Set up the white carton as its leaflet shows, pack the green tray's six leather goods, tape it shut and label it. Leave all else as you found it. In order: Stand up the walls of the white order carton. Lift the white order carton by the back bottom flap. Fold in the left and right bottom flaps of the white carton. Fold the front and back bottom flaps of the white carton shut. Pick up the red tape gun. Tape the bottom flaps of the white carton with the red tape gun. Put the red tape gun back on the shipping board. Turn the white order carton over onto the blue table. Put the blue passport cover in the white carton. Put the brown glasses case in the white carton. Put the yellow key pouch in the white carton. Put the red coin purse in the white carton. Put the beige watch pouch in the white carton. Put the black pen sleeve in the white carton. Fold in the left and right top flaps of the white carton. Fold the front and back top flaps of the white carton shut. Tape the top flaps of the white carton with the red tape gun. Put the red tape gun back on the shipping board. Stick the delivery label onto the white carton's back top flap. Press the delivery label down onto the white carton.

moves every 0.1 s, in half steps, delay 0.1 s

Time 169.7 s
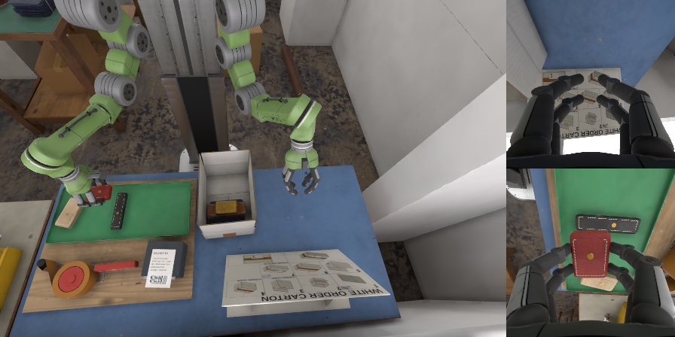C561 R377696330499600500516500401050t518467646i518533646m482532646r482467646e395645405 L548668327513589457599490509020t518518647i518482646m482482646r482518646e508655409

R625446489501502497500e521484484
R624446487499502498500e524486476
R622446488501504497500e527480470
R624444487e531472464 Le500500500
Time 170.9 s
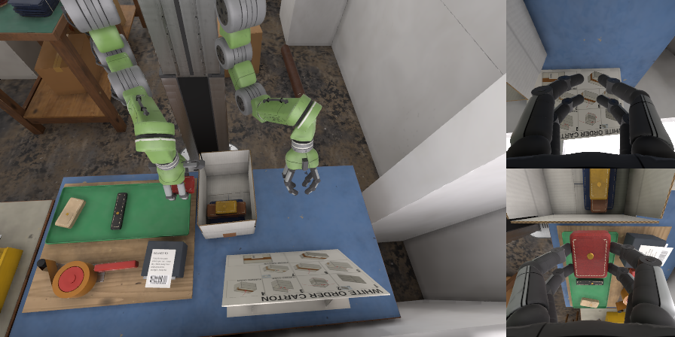C561 R461667329499600501511501401050t518467646i518533646m482532646r482467646e421626390 L548668327513589457599490509020t518518647i518482646m482482646r482518646e508656409

R619508546499502498500
R590540547499502498500
R556574547
R521600545
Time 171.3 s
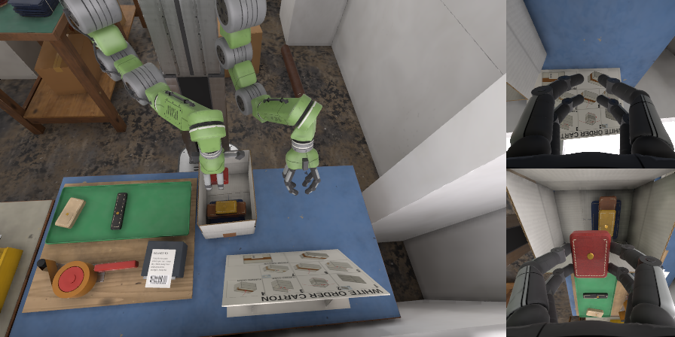C561 R483672339499600500509500400050t518467646i518533646m482532646r482467646e430629391 L549668327513589457599490509020t518518647i518482646m482482646r482518646e508656409

R502608542
R493610538
R493608531
R495604521
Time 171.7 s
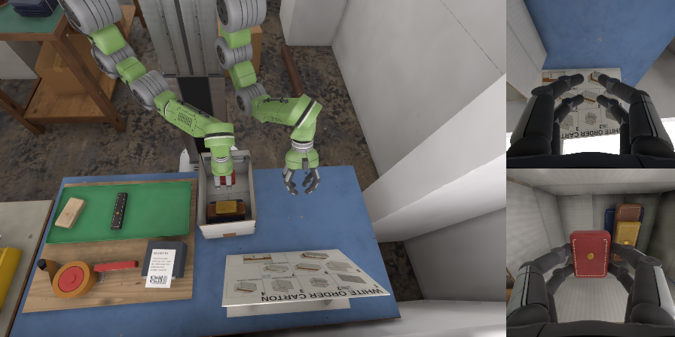C561 R485695347499600500509500400050t518467646i518533646m482532646r482467646e426641397 L548668327513589457599490508020t518518647i518482646m482482646r482518646e508656409

R497598511
R498584505
R498568501
R496546502e500522500
